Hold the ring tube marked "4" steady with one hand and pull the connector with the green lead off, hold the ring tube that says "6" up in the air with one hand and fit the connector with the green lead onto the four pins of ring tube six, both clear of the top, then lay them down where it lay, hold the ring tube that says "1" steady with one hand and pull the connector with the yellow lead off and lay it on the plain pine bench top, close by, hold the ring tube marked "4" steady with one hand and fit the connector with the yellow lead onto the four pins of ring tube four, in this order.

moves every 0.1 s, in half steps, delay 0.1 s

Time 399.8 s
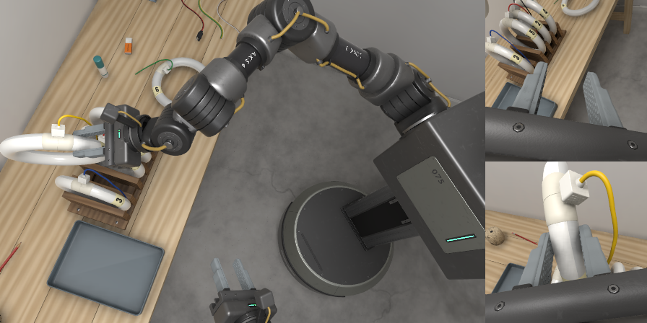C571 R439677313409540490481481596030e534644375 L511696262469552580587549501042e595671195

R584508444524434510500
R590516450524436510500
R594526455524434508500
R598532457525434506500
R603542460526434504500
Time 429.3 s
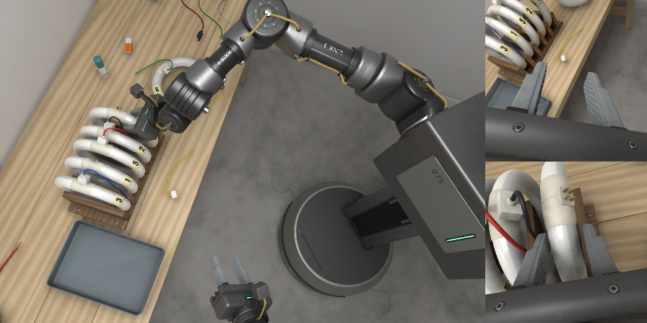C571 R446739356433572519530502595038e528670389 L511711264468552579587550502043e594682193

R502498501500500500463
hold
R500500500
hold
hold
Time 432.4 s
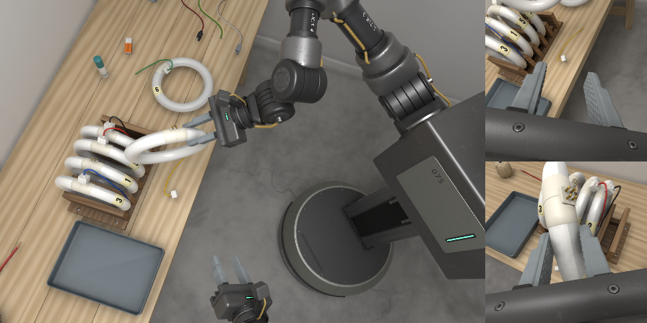C571 R489699327419553476463485592030e544644402 L511710265468552579587550502043e594682193

R529518419513432506500e490578550
R530520422512432507500e492566535
R532522423514432508500e492552524
R533526424513432510500e489546510
R532530426513434513500e484538499
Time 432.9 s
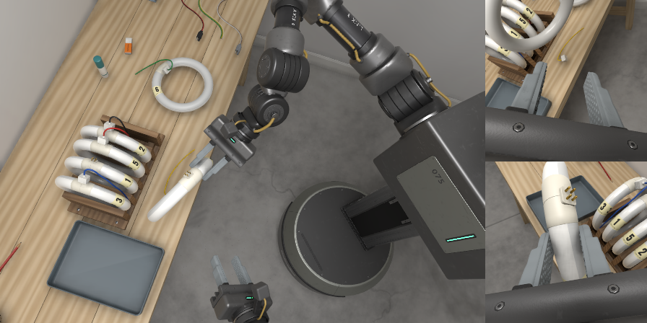C571 R496705307441555442421473555030e542659409 L511710265468552579587550502043e594682193

R532536430512434515500e480534490
R531540435511436516500e478528482 L502498501503500499500
R529544445509442520500 L509490513508500495500
R526542455506452520500 L514484523514500492500
R520534468504464517500 L507500526514498497500
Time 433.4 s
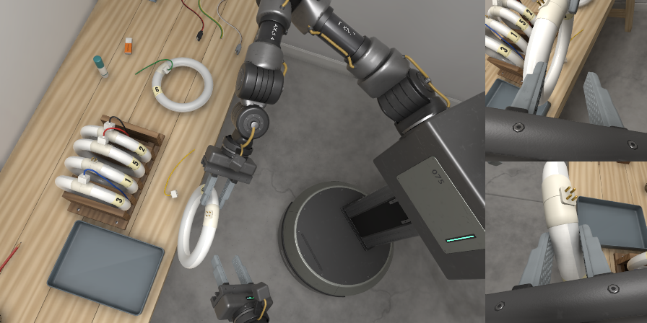C571 R503715292469556423409458505030e536666405 L511709266469550581587548504043e595684193

R513526480501474513500 L501522522511494502500
R506514490500486507500 L497522512
hold
hold
L502500501
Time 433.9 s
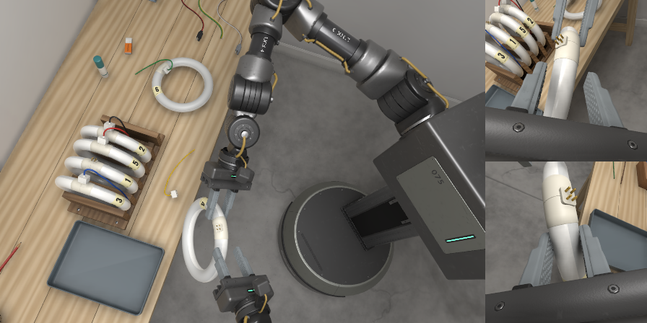C571 R505720288477556420413452491030e535668404 L511712269467545583587548509043e595689192

hold
hold
L500502500
L500502500
hold
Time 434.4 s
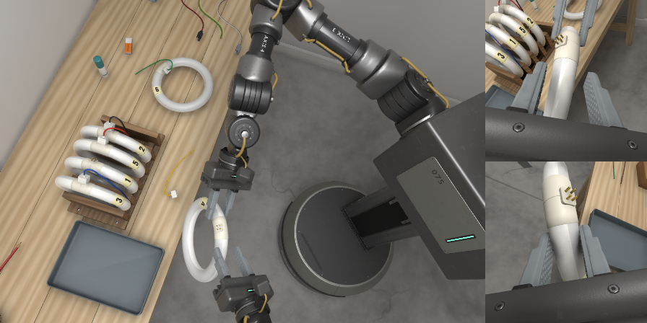C571 R505720288477556420413452491030e535668404 L511712269467545583587548509043e595690192

hold
L496508514
L487516528
L485520535
L485518535
L490516531
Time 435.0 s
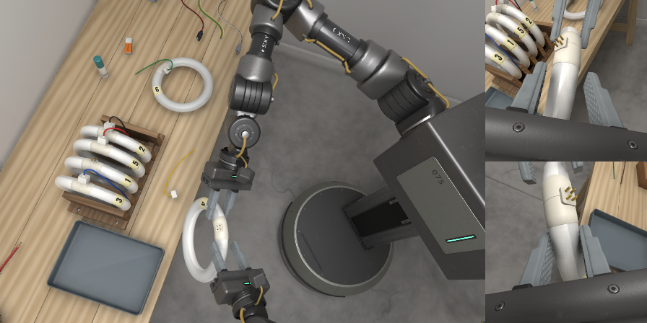C571 R505720288477556420413452491030e535668404 L509715275467545583587548509043e592691197

L492512524
L496506514500500500500
hold
hold
hold
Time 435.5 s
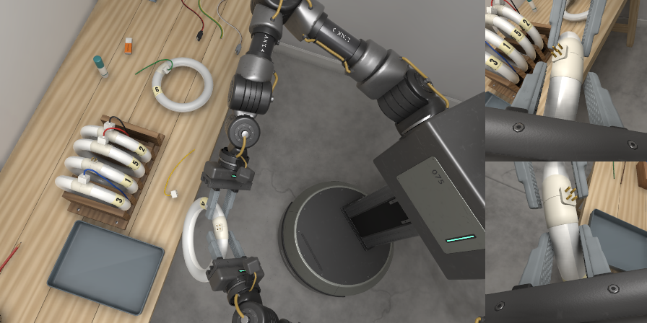C571 R505720288477556420413452491030e535668404 L508717279467545583587548509043e591692200

L501500498500500500460
L501500498500500500460
L501500498500500500460
L502500501500500500490
R500500500500500500510 L502500501500500500490
L502500501500502500490
hold
